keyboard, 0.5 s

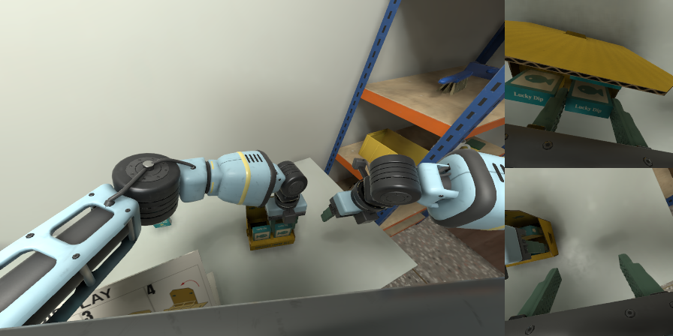R 243 442 273, -3 97 26, 99 -1 16, 80. L 99 547 296, 2 100 -9, 99 -1 16, 57. Base. Camera 633, 0 69 72, 100 0 0

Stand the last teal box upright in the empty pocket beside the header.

L> r20 s2 z4
